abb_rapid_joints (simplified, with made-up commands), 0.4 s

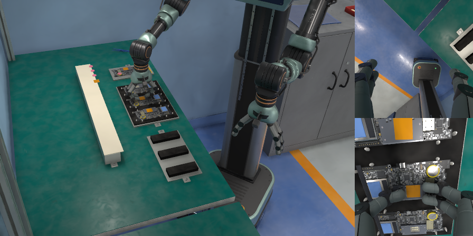R joints -21 25 99 24 -77 46, 295 -366 13, 0 0 -100, 74 -67 0, 26, tips 0 -22 129, 12 21 131, -12 21 131. L joints 21 -4 93 -4 -114 90, 514 215 202, 0 0 -100, 0 -100 0, 126, tips 0 75 145, 12 -74 147, -12 -74 147. Torso joints 904. Base. Camera 1459 432 1004, -70 -37 -61, -49 87 4
T_ROB_R: MoveAbsJ [-21.4,25.2,99.0,24.0,-76.7,45.8], v10, fine, tool0;
T_ROB_R: g_MoveTo 26.0;
T_ROB_R: Set_thumb [0.0,-22.2,129.4];
T_ROB_R: Set_index [11.5,21.1,130.5];
T_ROB_R: Set_middle [-11.5,20.7,130.7];
T_ROB_L: MoveAbsJ [20.7,-3.7,92.8,-3.8,-113.6,89.8], v10, fine, tool0;
T_ROB_L: g_MoveTo 126.1;
T_ROB_L: Set_thumb [0.0,75.1,145.4];
T_ROB_L: Set_index [11.5,-74.1,146.5];
T_ROB_L: Set_middle [-11.5,-74.1,146.5];
Set_torso [904.2];
Set_base [0.0,0.0,0.0];

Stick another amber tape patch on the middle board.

T_ROB_R: MoveAbsJ [-21.3,25.0,98.5,23.9,-76.4,45.5], v10, fine, tool0;
T_ROB_R: g_MoveTo 19.7;
T_ROB_R: Set_thumb [0.0,-16.1,129.2];
T_ROB_R: Set_index [11.5,16.0,130.3];
T_ROB_R: Set_middle [-11.5,15.5,130.3];
Set_base [0.0,-0.1,0.0];
